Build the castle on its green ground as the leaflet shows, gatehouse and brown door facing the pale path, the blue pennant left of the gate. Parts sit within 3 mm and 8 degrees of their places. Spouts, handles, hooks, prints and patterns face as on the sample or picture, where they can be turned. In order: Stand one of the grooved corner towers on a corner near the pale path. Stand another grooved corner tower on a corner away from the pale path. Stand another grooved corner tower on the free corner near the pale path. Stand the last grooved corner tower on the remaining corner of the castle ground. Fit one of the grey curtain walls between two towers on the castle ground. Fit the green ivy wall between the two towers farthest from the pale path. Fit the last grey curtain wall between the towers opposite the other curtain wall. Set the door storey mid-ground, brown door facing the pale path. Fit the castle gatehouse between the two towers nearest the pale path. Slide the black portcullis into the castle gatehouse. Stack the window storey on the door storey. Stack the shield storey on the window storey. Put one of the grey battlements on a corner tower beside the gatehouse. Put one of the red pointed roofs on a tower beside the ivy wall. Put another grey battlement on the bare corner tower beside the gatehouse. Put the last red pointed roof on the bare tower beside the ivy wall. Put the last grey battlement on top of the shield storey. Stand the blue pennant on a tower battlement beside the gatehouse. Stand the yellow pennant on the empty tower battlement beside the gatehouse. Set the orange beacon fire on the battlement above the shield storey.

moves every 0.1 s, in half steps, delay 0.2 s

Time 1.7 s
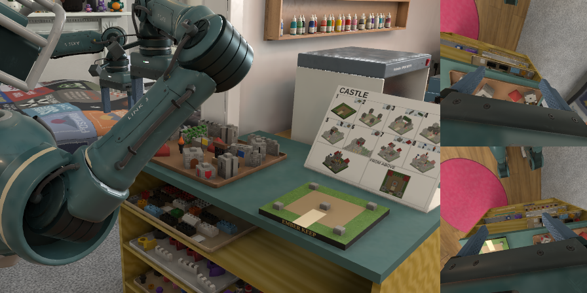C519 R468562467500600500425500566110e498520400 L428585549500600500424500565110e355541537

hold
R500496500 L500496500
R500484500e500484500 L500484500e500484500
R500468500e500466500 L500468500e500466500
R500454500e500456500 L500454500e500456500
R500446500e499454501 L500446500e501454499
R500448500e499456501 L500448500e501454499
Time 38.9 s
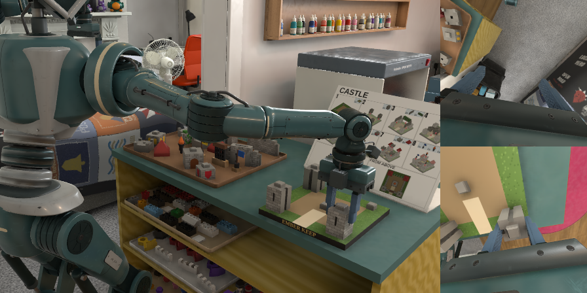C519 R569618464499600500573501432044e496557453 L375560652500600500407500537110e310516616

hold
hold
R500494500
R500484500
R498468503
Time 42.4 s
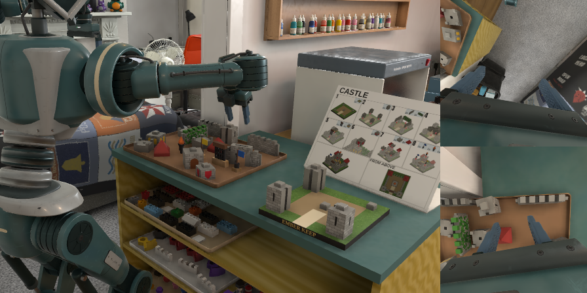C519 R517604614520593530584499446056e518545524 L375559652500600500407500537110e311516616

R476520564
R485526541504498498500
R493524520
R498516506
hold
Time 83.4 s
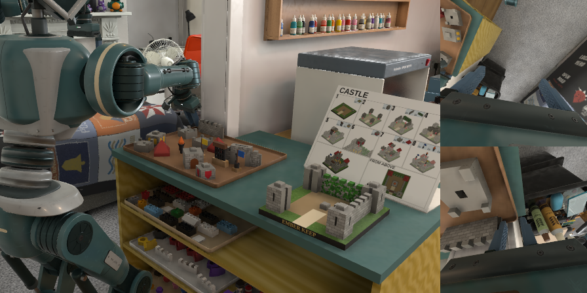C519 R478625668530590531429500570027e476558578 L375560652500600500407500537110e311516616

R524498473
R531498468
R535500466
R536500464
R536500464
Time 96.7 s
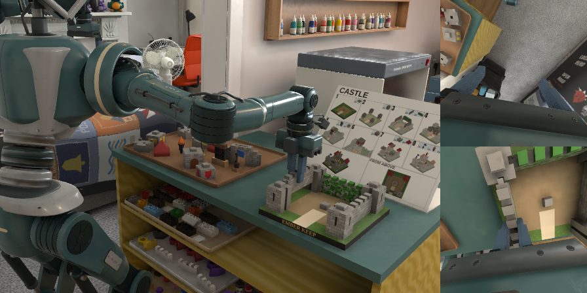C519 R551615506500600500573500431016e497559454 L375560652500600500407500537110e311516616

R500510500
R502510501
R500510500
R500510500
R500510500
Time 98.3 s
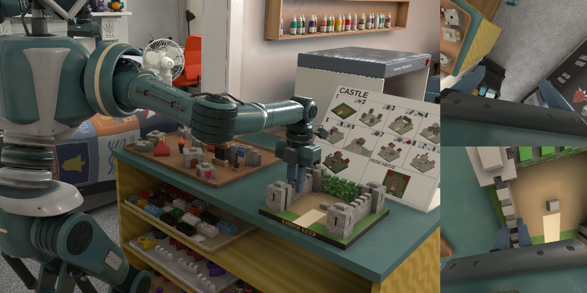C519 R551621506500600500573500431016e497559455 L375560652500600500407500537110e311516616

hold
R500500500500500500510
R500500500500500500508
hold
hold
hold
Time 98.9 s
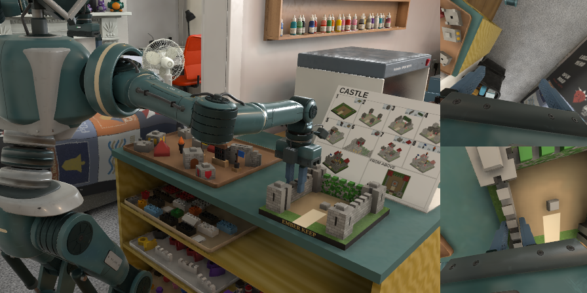C519 R551621506500600500573500431024e497559455 L375560652500600500407500537110e311516616

R500494500
R500486500
R496468502
R493448507500502500540
R476440520500506500540
R455444539502510501540e500500500
R437458556502516501533e505504506
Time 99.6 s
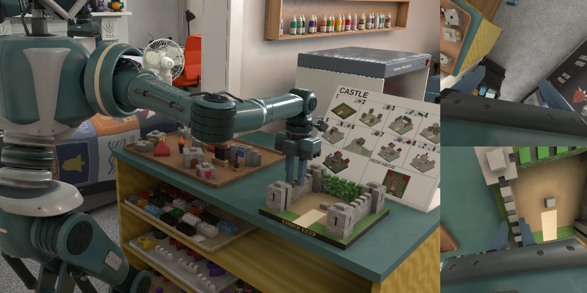C519 R550613507500600500572500430032e497558454 L375560652500600500407500537110e311516616

R427472568500520500500e512502514
R420486573499520502500e517498517
R417496574500520503500e520494520
R417502574500522503500e526494529
R417502574500522500500
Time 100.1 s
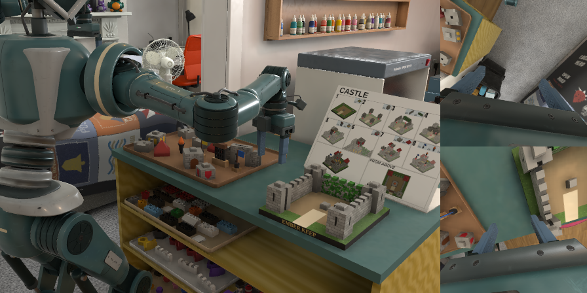C519 R532605524500600500560500420069e500558457 L375560652500600500407500537110e311516616

R417502574500522500500
R417504571500522503500
R419504572500520503500
R419504572502520501500
R419504572502522501500
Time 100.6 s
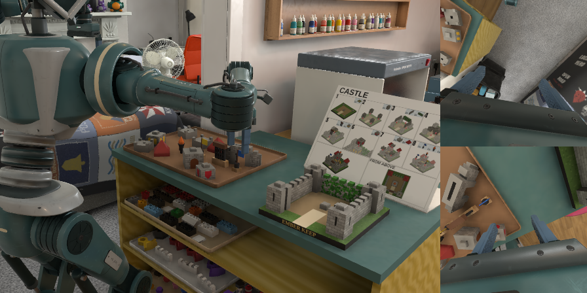C519 R510605543500600500543499410069e510554471 L375560652500600500407500537110e311516616

R419502572500522503500
R423504570499520502500
R429508565500520500500
R440516553502516501500e511486587
R455526539502512501500e505490568
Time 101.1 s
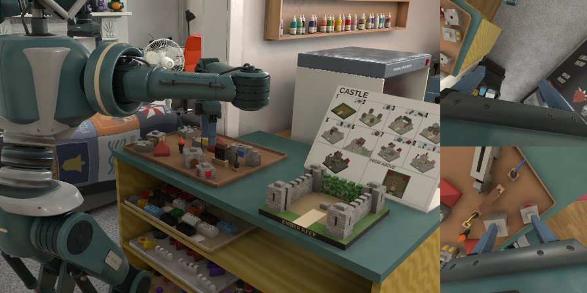C519 R489606562501600499526499403069e519549497 L375560652500600500407500537110e311516616

R472526525e502494541
R489524512e502500518
R498514503e500502503
Re501500498
R500500500
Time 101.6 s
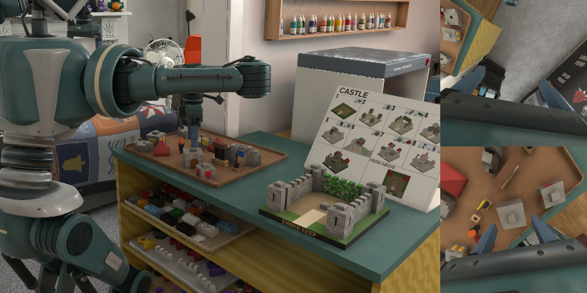C519 R481612570501600500519500402069e520548507 L375560652500600500407500537110e311516616

hold
hold
R502504501
R502512504
R500524503497498500500
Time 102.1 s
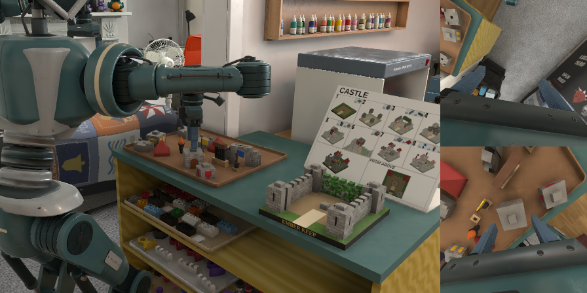C519 R481613570500600500519500402069e520548507 L375560652500600500407500537110e311516616

R499538502
R500540500500500500500
R500534500
R500526500
R500520500
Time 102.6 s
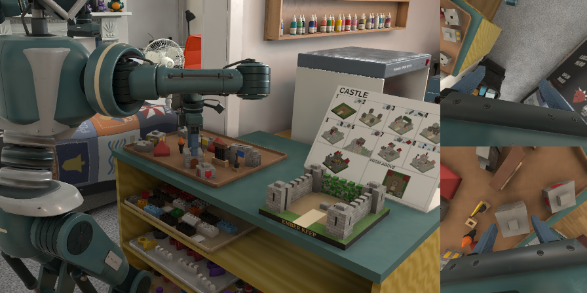C519 R481620571500600499520499402069e520550510 L375560652500600500407500537110e311516616

R500512500
hold
hold
R500500500500500500483
hold
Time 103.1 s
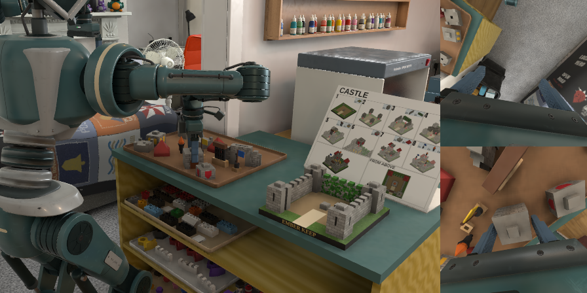C519 R481624571500600499520499402069e520551510 L375560652500600500407500537110e311516616

hold
hold
R502496501
R502488501500500500494
R500476500
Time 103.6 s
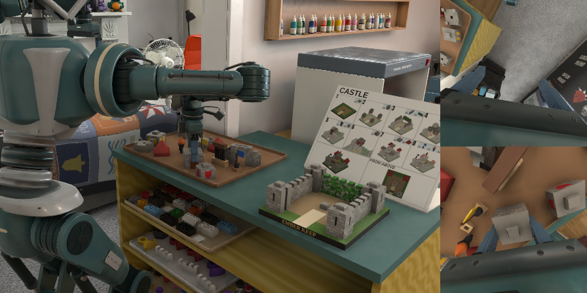C519 R481624571500600499520499402058e520551510 L375560652500600500407500537110e311516616

R498456499
R501436498
R511424491500502500500
R524426480500506500500
R545438461500514500500
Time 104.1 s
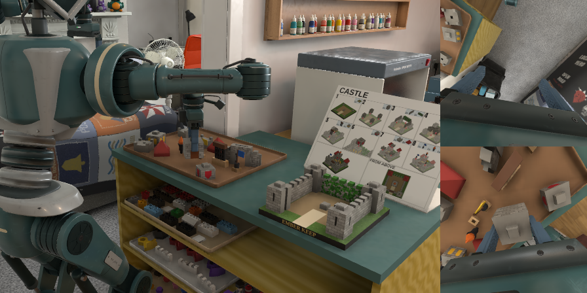C519 R482609569500600499518499402058e520548507 L375560652500600500407500537110e311516616

R564454445500520500500
R574472435500522500500
R579484431498524499500
R582494431498526499500
R582500431500526500500
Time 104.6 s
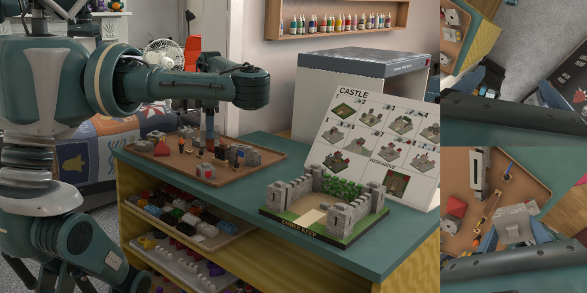C519 R498601556500600499502499400058e516551483 L375560652500600500407500537110e311516616

R583502429500526500500e461524425
R583502429500526497500e461528435
R582502431500526497500
R583502429498526499500
R583502429498526499500
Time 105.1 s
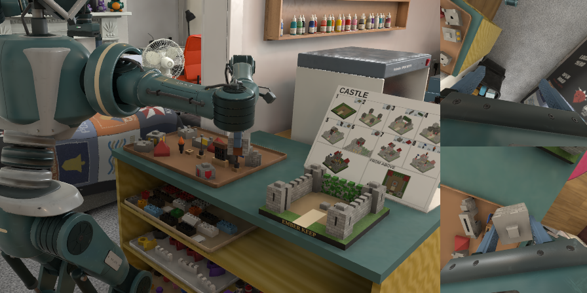C519 R519601537500600500478500402058e506557464 L375559652500600500407500537110e311515616

R583502429500526500500
R582502431500526500500e482510480
R582502431498526499500e488508486
R583500432500526497500e493504493
R582500431501526498500e498502499
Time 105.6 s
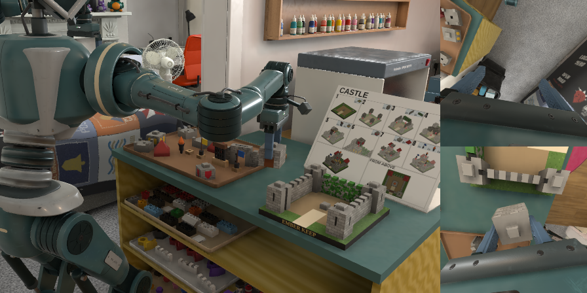C519 R541602518499600499455499411058e500559457 L375560652500600500407500537110e311516616

R583506429501526498500e502498501
R580514434498524499500e507496507
R572522441498522499500e514498515
R563530450498520499500
R545538466500514497500
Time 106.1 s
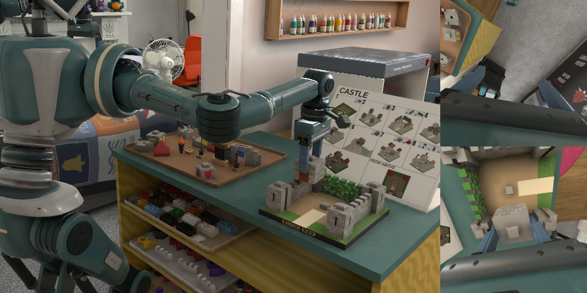C519 R563606498499600499435499424058e501559458 L375559652500600500407500537110e311516616

R528540478
R513532492
R506520499500500500500
hold
hold
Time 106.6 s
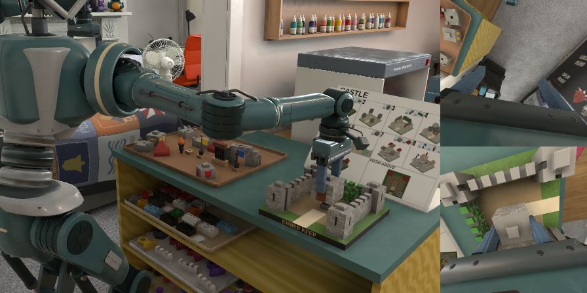C519 R569614494500600499431499427058e502558460 L375560652500600500407500537110e311516616

R499498502
hold
R499500502
R499502502
R499504502
R498506503
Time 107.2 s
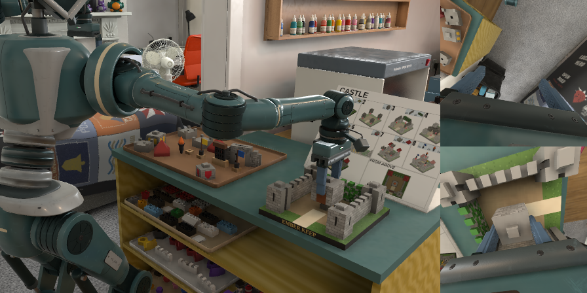C519 R569615494500600499431499427058e502558460 L375560652500600500407500537110e311516616

R498508503
R499508502
R500508500
R500508500
R500508500
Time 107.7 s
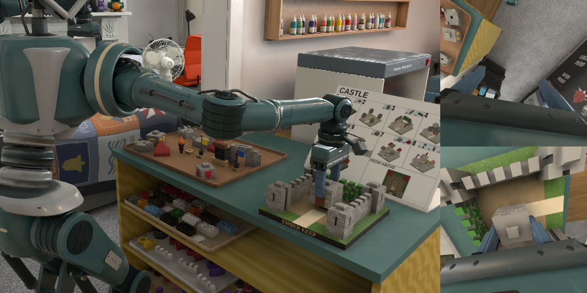C519 R568618494500600499431499427058e502558460 L375560652500600500407500537110e311516616

R500508500
R500508500
R500508500
R500508500
R500506500
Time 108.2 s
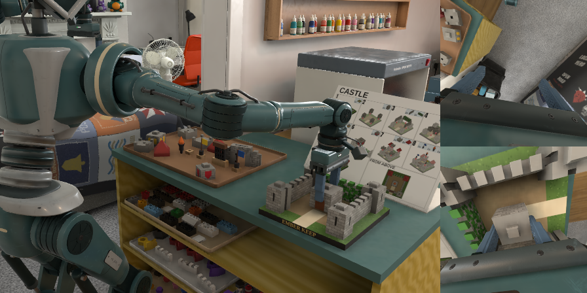C519 R568620494500600499431499427058e503558460 L375560652500600500407500537110e311516616

R500504500
R500502500
hold
hold
R500502500500500500510
R500502500500500500509
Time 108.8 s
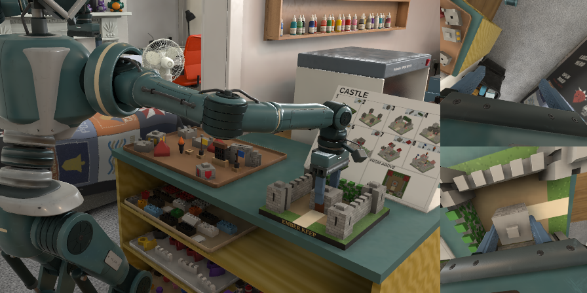C519 R568621494499600499431499427058e503558460 L375560652500600500407500537110e311516616

hold
hold
R498498499
R498490499e497510498
R499478502e497506498
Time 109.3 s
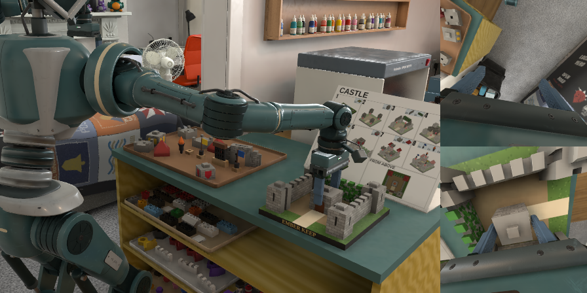C519 R568622494499600499431499427068e503558460 L375560652500600500407500537110e311516616

R498458506e497500498
R493444513500500500467
R478446534500496500500
R464458558500492500500
R453472579500490500500
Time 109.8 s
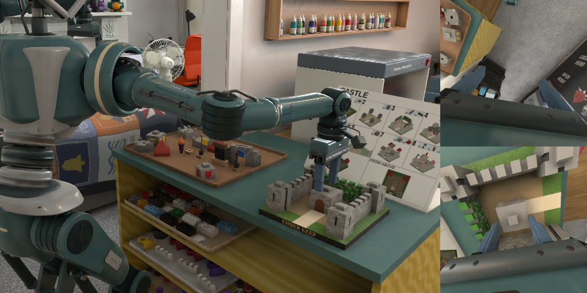C519 R566611498500600499432499427049e502558460 L375560652500600500407500537110e311516616

R446484589500488500500e511500513
R442494594500486500500e514500518
R442498594500486500500e518494523
R441498596502488501500e524488532
R442498594502488501500e526488539
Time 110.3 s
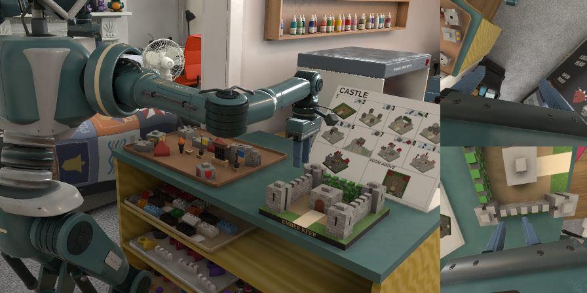C519 R552607521501600499441499419034e505557463 L375560652500600500407500537110e311516616

R443500592500488500500e529486545
R442500594500488500500e530486551
R442498594502486501500
R443498592502486501500
R443498592502488501500
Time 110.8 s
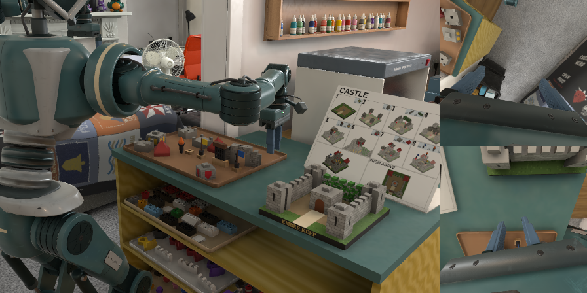C519 R537606546501600499450499413034e513553476 L375560652500600500407500537110e311516616

R443500592500488500500
R447502587500488500500
R452508577500490500500
R464518560502492501500
R474526543e505492541
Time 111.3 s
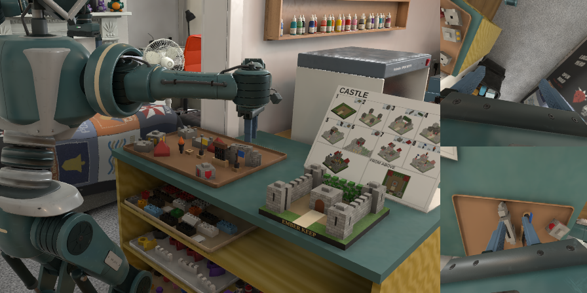C519 R523607569501600499460499408034e519549495 L375560652500600500407500537110e311516616

R486526522e502494524
R496518509
R500510500
R501504498500498500500
hold
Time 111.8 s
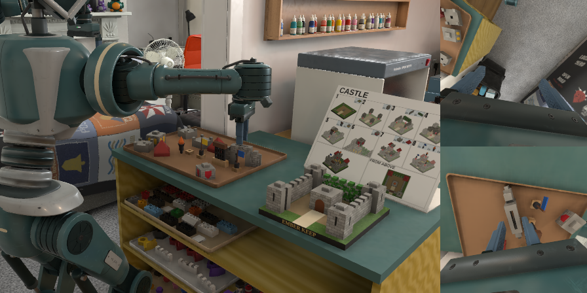C519 R520612575501600499462500408034e520548501 L375560652500600500407500537110e311516616

R500500500500500500500
hold
R499508502
R499518502500498500500
R500526500
R501528498
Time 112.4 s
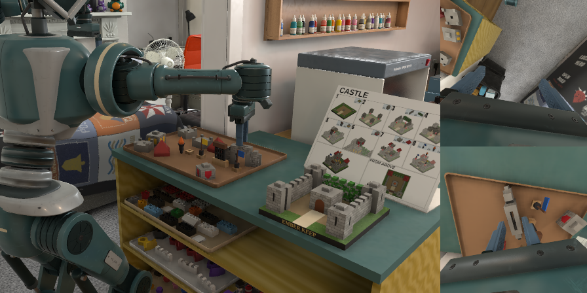C519 R520614575501600499463500407034e520548502 L375560652500600500407500537110e311516616

R500524500
R500516500
R500508500
hold
R500500500500500500483
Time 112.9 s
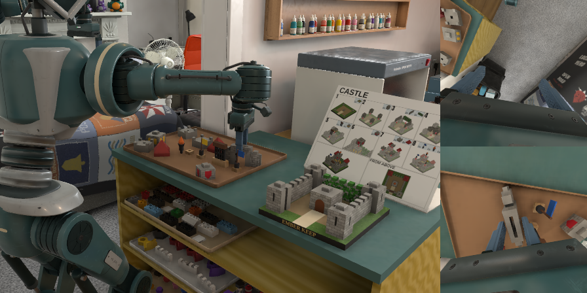C519 R520619575501600499463499407034e520550502 L375560652500600500407500537110e311516616

hold
hold
hold
hold
R500492500500500500493
R500482500
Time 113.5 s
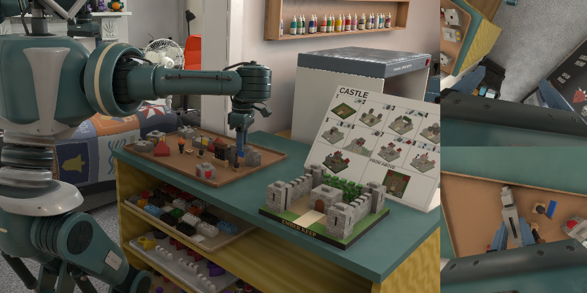C519 R520619575501600499463499407024e520550502 L375560652500600500407500537110e311516616

R500462500
R500442500
R501426491
R507418480500502500500
R516424454500506500500
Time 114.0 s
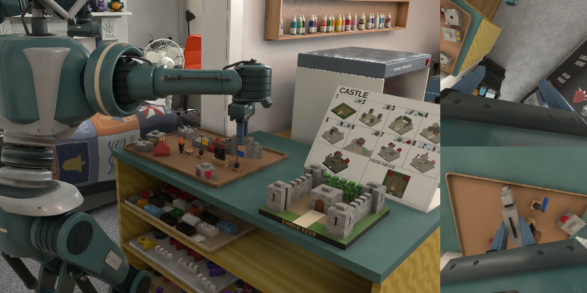C519 R520608575501600499463499407024e520548500 L375560652500600500407500537110e311516616

R527440425500508500500
R533460406500510500500
R536474398499512502500
R539486395499512502500
R539494395498512499500e463534422
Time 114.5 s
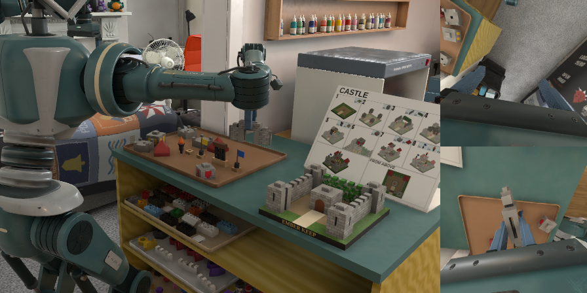C519 R526594555500600500456500410024e515551482 L375560652500600500407500537110e311516616

R539496395498512499500e461538428
R538496396500512500500
R539496395500512500500e455518436
R540498393500512500500e452494436
R538498392499512502500e453476442
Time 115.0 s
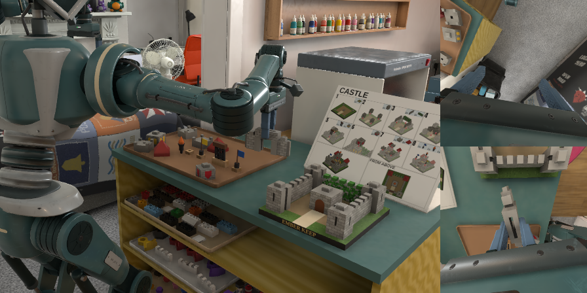C519 R536593527500600500446500416024e505558463 L375560652500600500407500537110e311516616

R537496394499512502500e454464447
R538496396498512499500e457460454
R538496396498512499500e456458461 Le501500498
R538498399500512500500e462468468
R537500404500512500500 Le500502500
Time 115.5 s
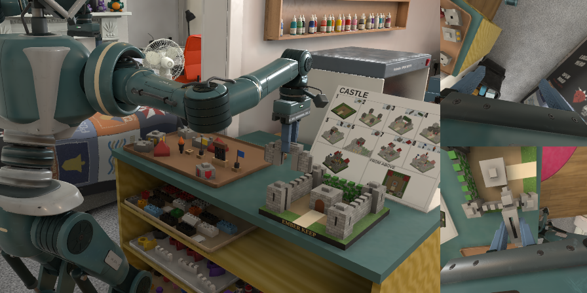C519 R546592499499600499437499422024e492550449 L375560652500600500407500537110e311516616

R530512421498510499500e481494486
R522522439498506499500
R512522462500504500500
R506522482500502500500
R502516497
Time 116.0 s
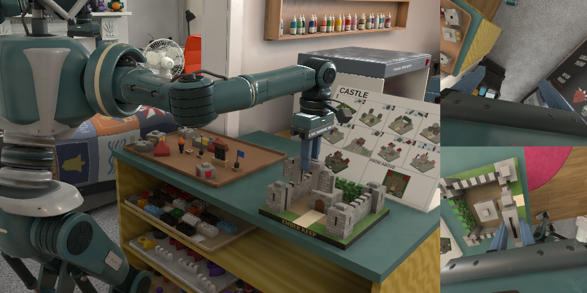C519 R553596479499600499431499427024e488548446 L375560652500600500407500537110e311516616

hold
hold
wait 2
R500502500
R501506498501500498500
R501508498
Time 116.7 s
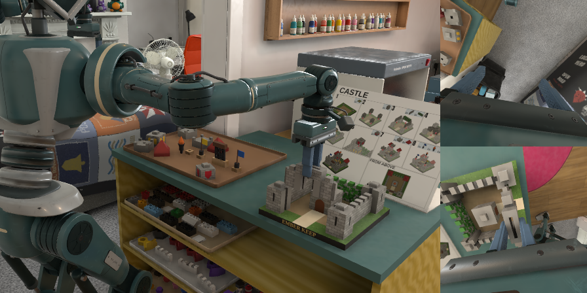C519 R554598479499600499431499427024e487548446 L375560652500600500407500537110e311516616

R501510498
R500510500
R500510500
R500510500
R500510500
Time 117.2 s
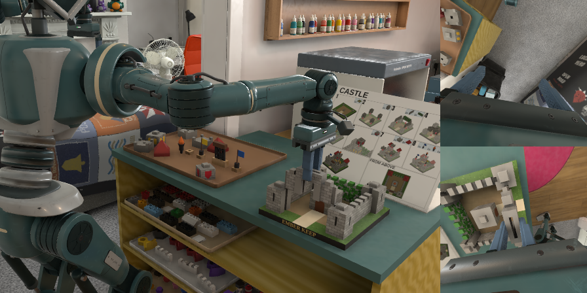C519 R554601479500600500431500427024e487549445 L375560652500600500407500537110e311516616

R500510500
R500510500
R500510500
R500510500
R500510500
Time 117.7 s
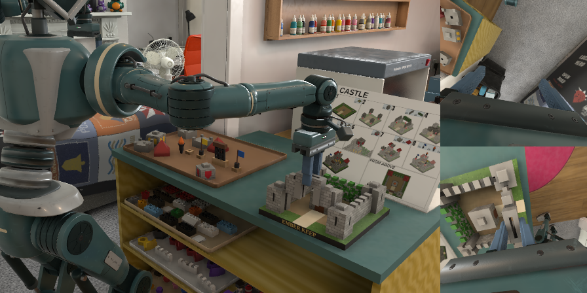C519 R554604479500600500431500427024e487549445 L375560652500600500407500537110e311516616

R500508500
R500508500e498506499
R500510500e498508499
R500510500e498506499
R500510500e498504499
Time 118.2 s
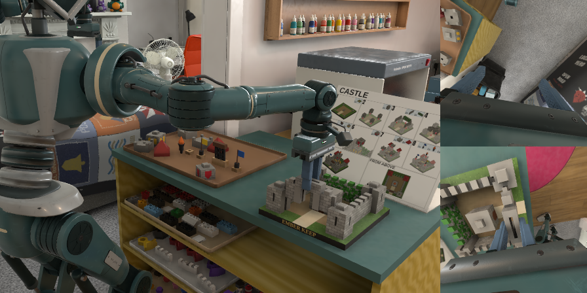C519 R554607479500600500431500427024e487550445 L375560652500600500407500537110e311516616

R500510500
R500510500
R500510500
R500510500
R500510500
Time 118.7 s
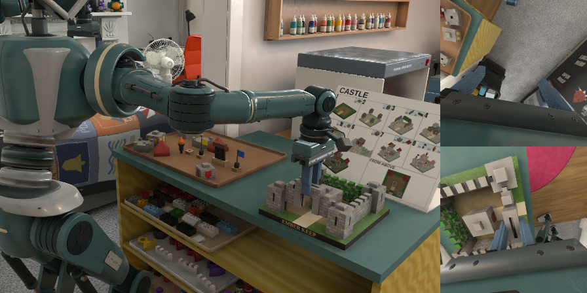C519 R554610479500600500431500427024e487551445 L375560652500600500407500537110e311516616

R500510500
R500510500
R500510500
R499510502
R499510502
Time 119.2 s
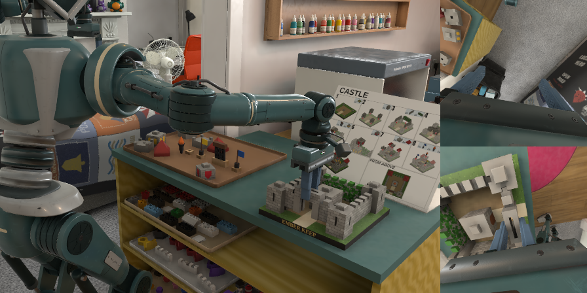C519 R554613479500600500431500427024e487551445 L375560652500600500407500537110e311516616

R500510500
R500510500
R500508500
R500506500
hold
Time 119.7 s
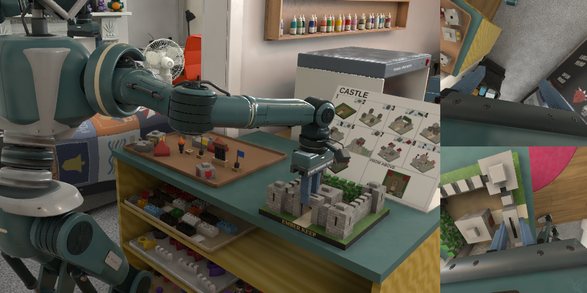C519 R554616479500600500431500427024e488551446 L375560652500600500407500537110e311516616

hold
R500502500500500500510
R500502500500500500509
hold
hold
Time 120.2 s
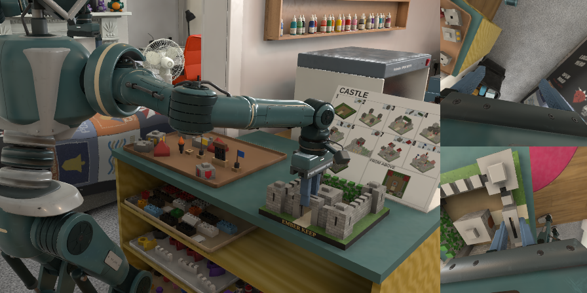C519 R554617479500600499431500427029e488551446 L375560652500600500407500537110e311516616

hold
R500494500
R500484500
R496468505
R492450511500500500491e497496498
R482444529e496498499
